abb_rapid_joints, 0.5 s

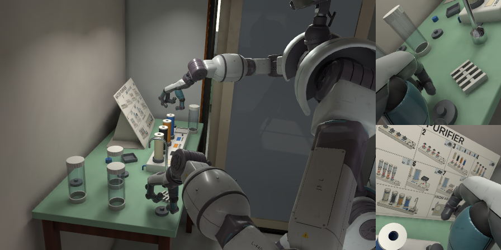R joints 43 79 -30 115 47 -63 57, 646 -503 172, 3 1 -100, 95 -32 2, 29, tips 24 24 133, 24 92 135, 9 54 92. L joints 37 51 -43 129 30 -63 29, 531 137 26, 4 -2 -100, -86 50 -4, 29, tips 24 -24 133, 25 -92 135, 9 -54 93. Torso joints 497. Base. Camera 315 1028 663, 15 -93 -34, -98 -18 6
T_ROB_R: MoveAbsJ [43.4,79.0,-30.3,114.6,47.4,-62.9,56.7], vmax, fine, tool0;
T_ROB_R: g_MoveTo 28.7;
T_ROB_R: Set_thumb [24.2,24.0,132.9];
T_ROB_R: Set_index [24.4,92.4,135.0];
T_ROB_R: Set_middle [8.8,54.0,92.3];
T_ROB_L: MoveAbsJ [36.9,51.3,-43.3,128.9,29.7,-62.7,29.4], vmax, fine, tool0;
T_ROB_L: g_MoveTo 28.8;
T_ROB_L: Set_thumb [24.3,-23.9,133.3];
T_ROB_L: Set_index [24.5,-92.0,134.7];
T_ROB_L: Set_middle [8.8,-54.3,92.7];
Set_torso [497.2];
Set_base [0.0,0.0,0.0];

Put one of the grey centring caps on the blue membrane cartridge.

T_ROB_R: MoveAbsJ [42.4,75.2,-30.5,107.3,38.1,-70.9,71.3], vmax, fine, tool0;
T_ROB_R: Set_thumb [24.5,23.7,133.1];
T_ROB_R: Set_index [24.1,92.4,134.9];
T_ROB_R: Set_middle [8.8,53.9,92.7];
T_ROB_L: MoveAbsJ [37.0,51.3,-43.3,129.0,29.7,-62.8,29.4], vmax, fine, tool0;
T_ROB_L: g_MoveTo 28.6;
T_ROB_L: Set_thumb [24.4,-24.0,132.8];
T_ROB_L: Set_index [24.8,-92.3,134.5];
T_ROB_L: Set_middle [8.8,-54.3,92.8];
Set_base [0.0,0.1,0.0];
